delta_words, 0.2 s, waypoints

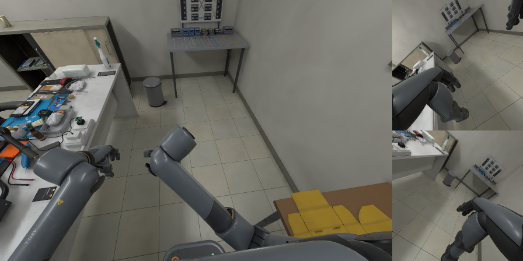R -72 502 331, 0 100 0, -12 0 99, 96, tips 17 -13 122, 29 106 124, 6 107 125, -18 107 121. L -315 514 275, 0 100 0, 13 0 -99, 52, tips 17 -13 124, 27 -81 125, 6 -81 125, -16 -82 121. Base. Head -7 49. Camera 1477, 0 75 66, 100 0 0

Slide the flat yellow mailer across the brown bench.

R near 1 tipaway 0 L left 1 near 2 tipaway 0 open 1t500500500i500500500m500499500r500500500 B565500500
